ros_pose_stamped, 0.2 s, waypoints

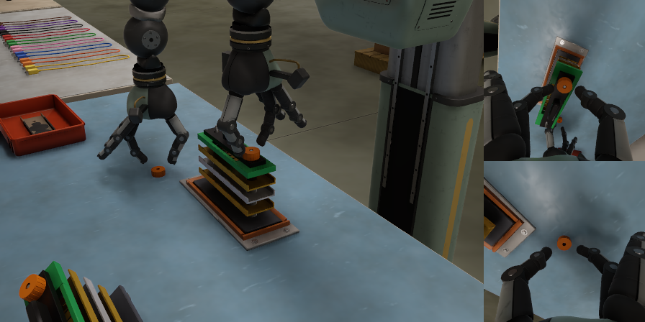R 496 -115 40, 1 1 -100, 81 -59 0, 39, tips 0 -30 145, 23 101 131, 0 27 146, -23 102 129. L 428 128 149, 1 0 -100, 96 29 1, 33, tips 0 26 145, 23 -98 133, 0 -24 146, -23 -100 132. Base. Camera 813 776 488, -44 -78 -45, -87 50 -1
right_pose: {position: {x: 0.4963, y: -0.1146, z: 0.0401}, orientation: {x: -0.891, y: -0.455, z: -0.004, w: 0.002}}
right_gripper: {position: 0.0393}
right_thumb: {thumb_x: 0.0000, thumb_y: -0.0295, thumb_z: 0.1447}
right_index: {index_x: 0.0230, index_y: 0.1007, index_z: 0.1309}
right_middle: {middle_x: 0.0000, middle_y: 0.0274, middle_z: 0.1462}
right_ring: {ring_x: -0.0230, ring_y: 0.1023, ring_z: 0.1292}
left_pose: {position: {x: 0.4276, y: 0.1277, z: 0.1490}, orientation: {x: 0.597, y: 0.802, z: 0.002, w: 0.002}}
left_gripper: {position: 0.0328}
left_thumb: {thumb_x: 0.0000, thumb_y: 0.0264, thumb_z: 0.1447}
left_index: {index_x: 0.0230, index_y: -0.0982, index_z: 0.1330}
left_middle: {middle_x: 0.0000, middle_y: -0.0242, middle_z: 0.1465}
left_ring: {ring_x: -0.0230, ring_y: -0.0995, ring_z: 0.1319}
base: {forward: 0.0000, left: 0.0000, turn_left: 0.000}

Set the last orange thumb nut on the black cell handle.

right_gripper: {position: 0.0392}
right_thumb: {thumb_x: 0.0000, thumb_y: -0.0297, thumb_z: 0.1447}
right_index: {index_x: 0.0230, index_y: 0.1029, index_z: 0.1288}
right_middle: {middle_x: 0.0000, middle_y: 0.0275, middle_z: 0.1461}
right_ring: {ring_x: -0.0230, ring_y: 0.1019, ring_z: 0.1297}
left_pose: {position: {x: 0.4273, y: 0.1275, z: 0.1423}, orientation: {x: 0.381, y: 0.924, z: 0.002, w: 0.001}}
left_gripper: {position: 0.0326}
left_thumb: {thumb_x: 0.0000, thumb_y: 0.0265, thumb_z: 0.1446}
left_index: {index_x: 0.0230, index_y: -0.1020, index_z: 0.1292}
left_middle: {middle_x: 0.0000, middle_y: -0.0238, middle_z: 0.1465}
left_ring: {ring_x: -0.0230, ring_y: -0.1034, ring_z: 0.1280}
base: {forward: -0.0001, left: -0.0002, turn_left: 0.000}
